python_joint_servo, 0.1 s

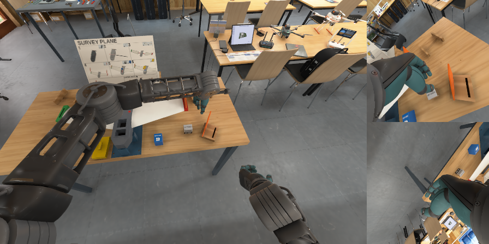R joints 37 36 -51 131 24 -97 -60, 479 -138 193, 75 -45 -48, 0 72 -69, 33, tips 15 23 124, 21 71 126, 4 71 126, -12 71 121. L joints 86 31 -91 74 62 -85 85, 660 200 178, -18 -11 -98, -75 -62 21, 24, tips 15 -27 124, 23 -66 126, 7 -66 125, -10 -40 66. Torso joints 426. Base. Head 31 55. Camera 221 38 720, 49 30 -82, 52 -85 0
right.servo_j([0.638, 0.628, -0.888, 2.287, 0.416, -1.689, -1.051])
right.gripper.move(0.033)
right.move_thumb(0.015, 0.023, 0.124)
right.move_index(0.021, 0.071, 0.126)
right.move_middle(0.004, 0.071, 0.126)
right.move_ring(-0.012, 0.071, 0.121)
left.servo_j([1.498, 0.537, -1.592, 1.299, 1.089, -1.484, 1.478])
left.gripper.move(0.024)
left.move_thumb(0.015, -0.027, 0.124)
left.move_index(0.023, -0.066, 0.126)
left.move_middle(0.007, -0.066, 0.125)
left.move_ring(-0.010, -0.040, 0.066)
torso.move(0.426)
base.move(0.000, 0.000, 0.000)
head.move(0.549, 0.960)

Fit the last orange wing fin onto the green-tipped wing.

right.servo_j([0.636, 0.628, -0.886, 2.288, 0.415, -1.688, -1.047])
right.gripper.move(0.034)
left.servo_j([1.498, 0.486, -1.620, 1.298, 1.044, -1.555, 1.760])
